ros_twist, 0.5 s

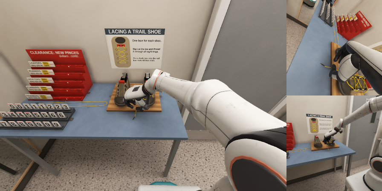R 527 217 77, 19 -4 -98, 39 92 4, 3, tips 24 49 155, 25 85 157, 9 62 105, -14 57 94, -30 56 84. Base. Camera 26 158 587, 78 1 -63, 2 -100 0

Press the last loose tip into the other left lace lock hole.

twist: {linear: {x: 0.008, y: 0.003, z: -0.119}, angular: {x: 0.05, y: 0.33, z: 0.03}}
gripper: {position: 0.003}
thumb: {thumb_x: 0.000, thumb_y: 0.000, thumb_z: 0.000}
index: {index_x: 0.000, index_y: 0.000, index_z: 0.000}
middle: {middle_x: 0.000, middle_y: 0.000, middle_z: 0.000}
ring: {ring_x: 0.000, ring_y: 0.000, ring_z: 0.000}
little: {little_x: 0.000, little_y: 0.000, little_z: 0.000}
cmd_vel: {linear: {x: 0.000, y: 0.000}, angular: {z: 0.000}}
